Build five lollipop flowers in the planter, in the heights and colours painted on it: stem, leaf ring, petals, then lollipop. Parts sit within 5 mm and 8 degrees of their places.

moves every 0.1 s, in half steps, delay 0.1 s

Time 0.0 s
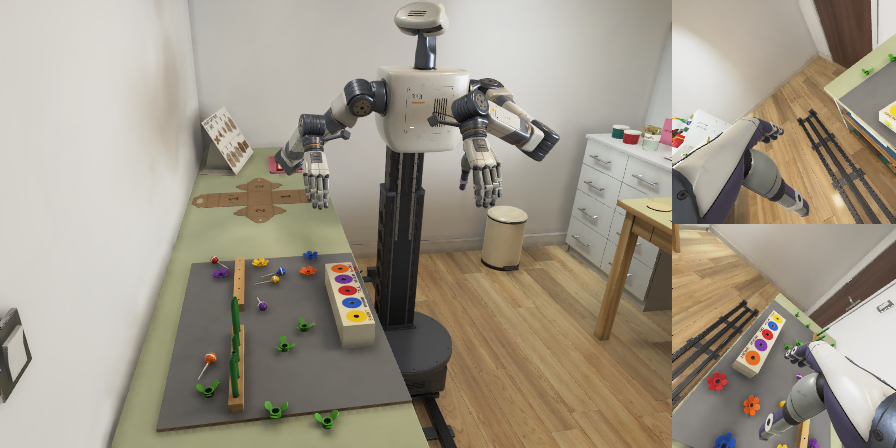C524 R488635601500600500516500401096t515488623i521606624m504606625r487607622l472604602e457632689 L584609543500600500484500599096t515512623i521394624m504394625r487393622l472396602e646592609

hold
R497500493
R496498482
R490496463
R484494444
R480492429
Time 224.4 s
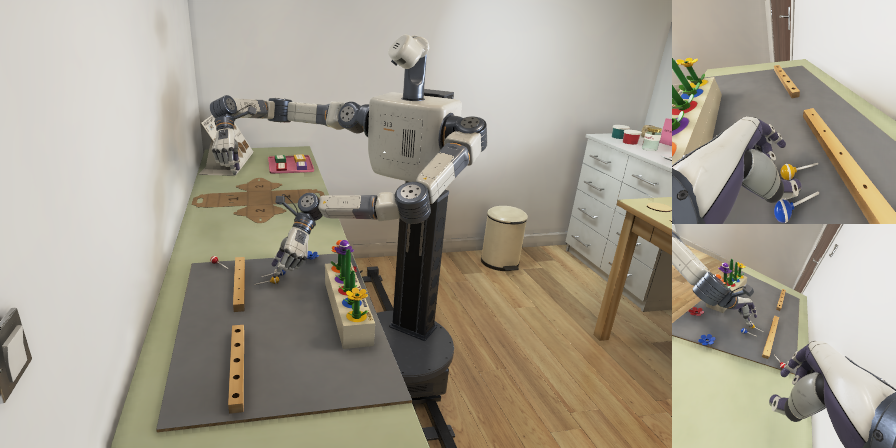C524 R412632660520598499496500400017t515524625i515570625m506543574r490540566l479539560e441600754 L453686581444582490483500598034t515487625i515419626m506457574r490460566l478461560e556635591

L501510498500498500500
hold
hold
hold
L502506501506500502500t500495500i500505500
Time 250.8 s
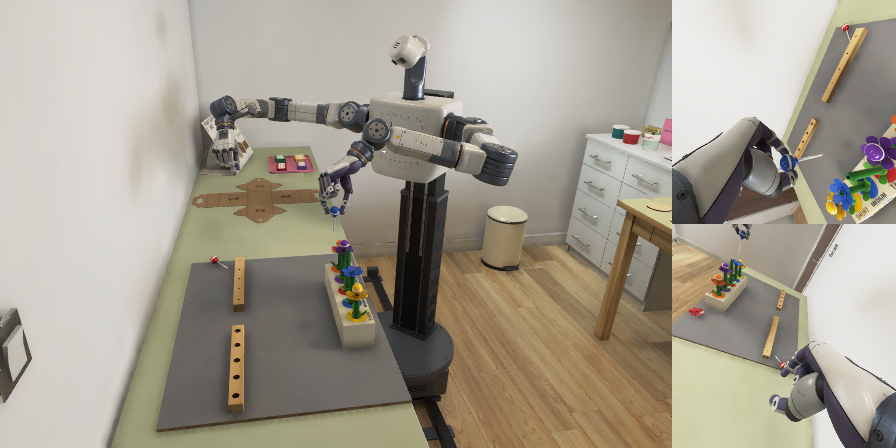C524 R412632660520598499496500400017t515524625i515570625m506543574r490540566l479539560e441600754 L499622542497584445600501496012t515474624i515437625m507455564r490458557l478459552e602596562

L556538439476536502500
L535540461483528503500
L518548481486522502500
L509552491488518503500
L505544496490514503500
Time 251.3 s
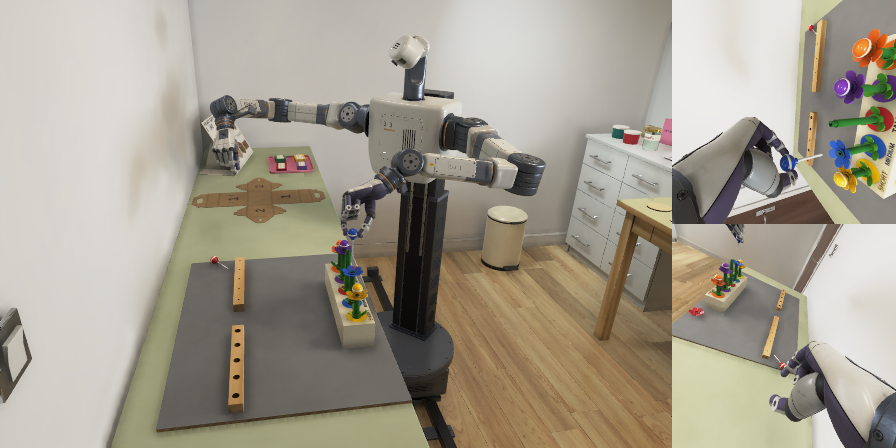C524 R412632660520598499496500400017t515524625i515570625m506543574r490540566l479539560e441601754 L509632530478572434595500468012t515474624i515437625m507455564r490458557l478459552e622603564

L502532497494508501500
L500522500497504500500
L499514502
hold
hold
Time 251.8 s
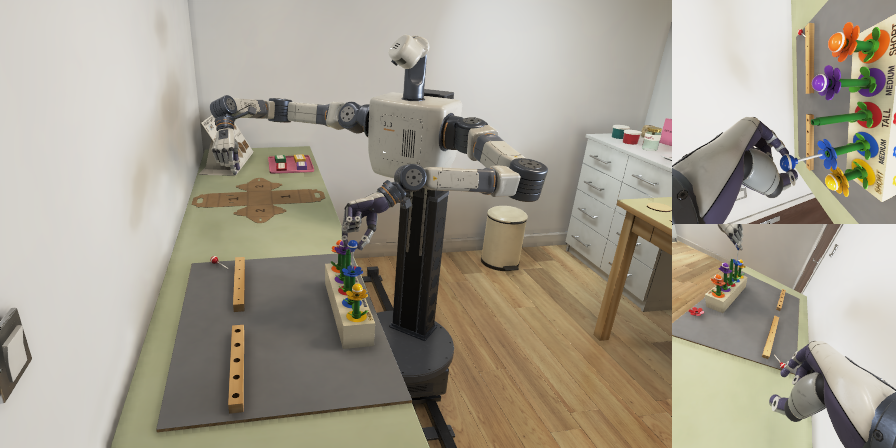C524 R412632660520598499496500400017t515524625i515570625m506543574r490540566l479539560e441601754 L509638530474569433593500463012t515474624i515437625m507455564r490458557l478459552e624607564

hold
L500502500
L500506500502500501500
L500510500
L501512498502500501500
L500512500
L502512501
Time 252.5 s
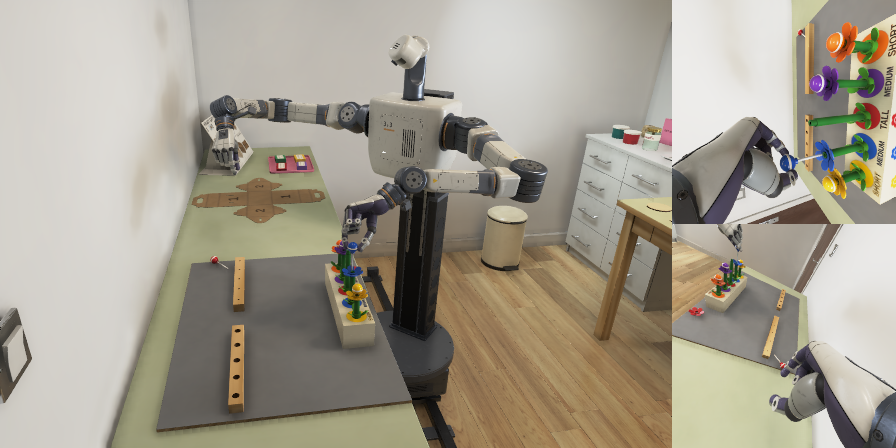C524 R412632660520598499496500400017t515524625i515570625m506543574r490540566l479539560e441601754 L509640530473570434593500463012t515474624i515437625m507455564r490458557l478459552e625608565

L502512501
L500508500
hold
hold
hold
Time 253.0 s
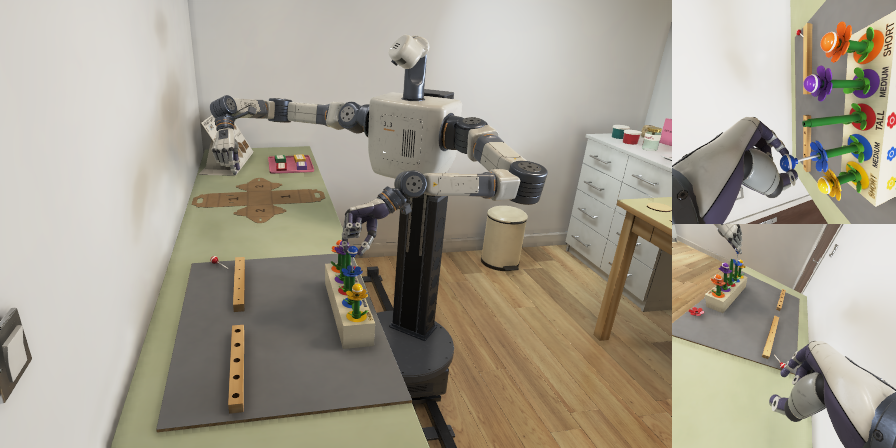C524 R412632660520598499496500400017t515524625i515570625m506543574r490540566l479539560e441601754 L510642530473570434593501463012t515474624i515437625m507455564r490458557l478459552e625609565

L500512500
L500526500
L500538500
L500540500
L500534500
L500526500
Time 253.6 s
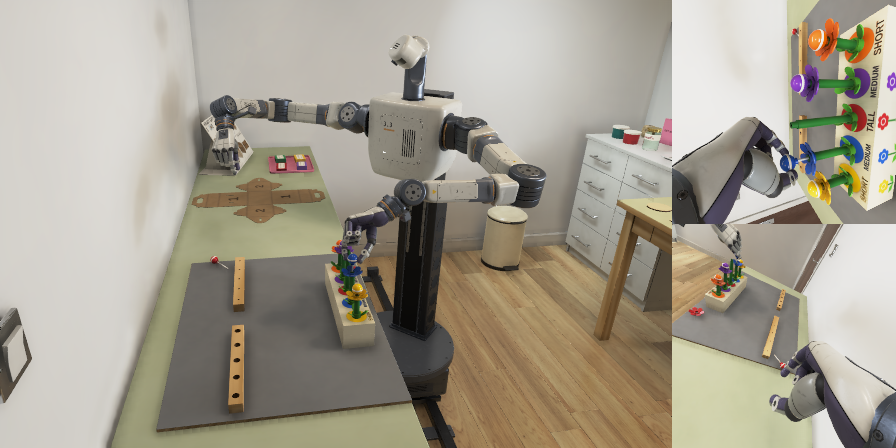C524 R412632660520598499496500400017t515524625i515570625m506543574r490540566l479539560e441601754 L510649530473570434593501463012t515474624i515437625m507455564r490458557l478459552e625612565

L500514500
L502510501
hold
L500502500
hold
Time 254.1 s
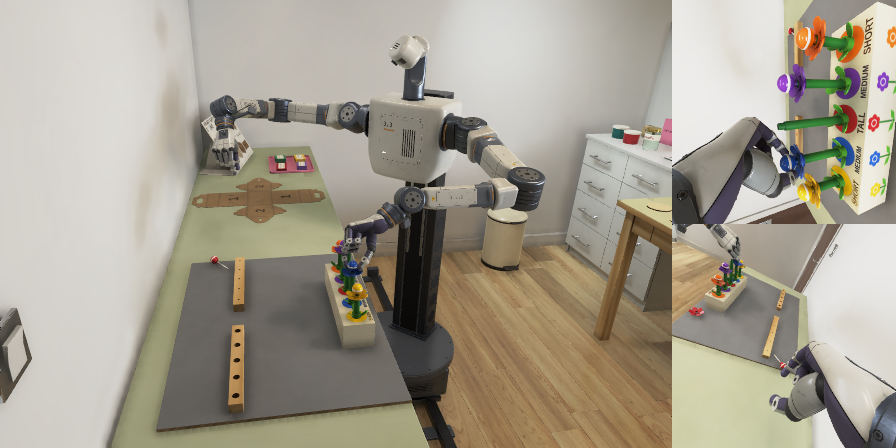C524 R412632660520598499496500400017t515524625i515570625m506543574r490540566l479539560e441601754 L510653530473570434593501463012t515474624i515437625m507455564r490458557l478459552e625614566

hold
R509504494t500488500i500512500 L500498500t501496499i501503499
R519510487500498500500t500484500i500516500 L500496500t501500500i500501500
R536518477499494502500i500513500 L500494500t500502500i500498500
R553526467500492503500 L500492500t500504500i500496500
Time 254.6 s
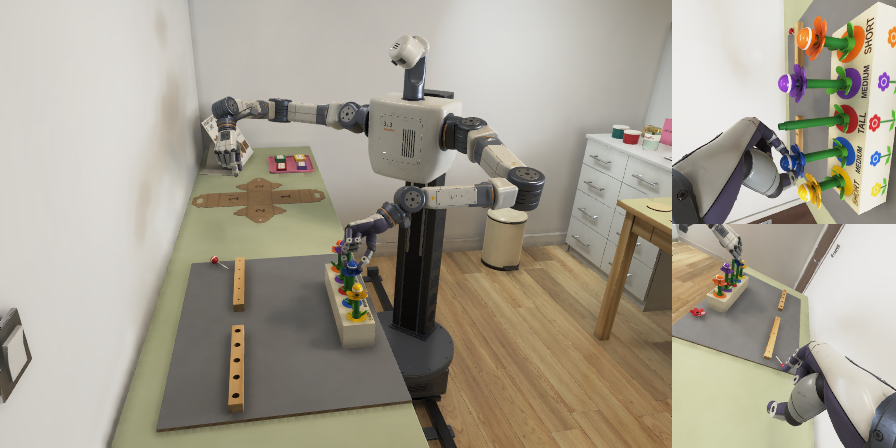C524 R414634659520598499497500400035t515512625i515583625m506543574r490540566l479539560e441601754 L510653530473570434593501463014t516475624i515436625m507455564r490458557l478459552e625614565

R570532457500490503500 L500484500t500506500i500491500m500500502r500500502l500500502
R582536448499490504500 L501474498m500502504r500501504l501502503
R587536444496488505500e491546471 L505458496t500501500m500500506l501502503
R590536444496486505500e490550463 L513444492m500500506r500502504l500501502
R587534444499486504500 L531436481m500500506r500502503l500500502
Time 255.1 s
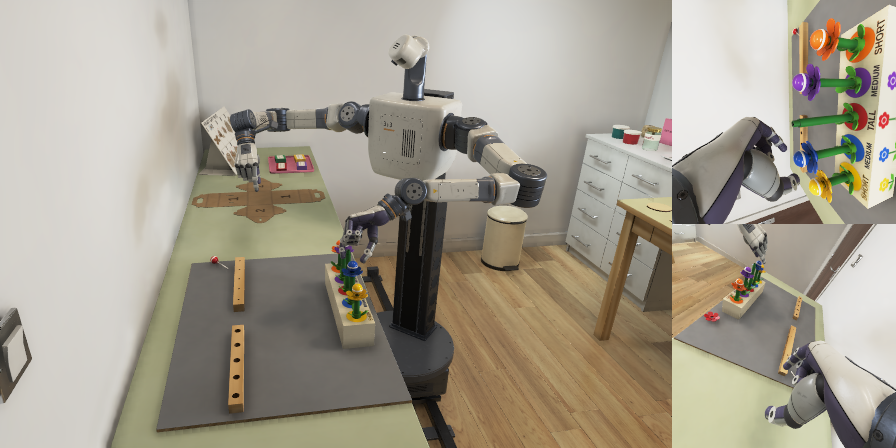C524 R434642647516599500507499400041t515508625i515585625m506543574r490540566l479539560e440609749 L510646529473570434593501463023t516480624i515427625m507456569r490459561l479461555e625611565

R589534445499486504500 L549434466r500501503l500500502e538464505
R589534445498486506500 L567444452t499500500e547464509
R589534445496486505500 L578458443l500500502
R589534445496486505500 L585474440r500499501
R587534444496484505500 L586484439r500499501l500500502
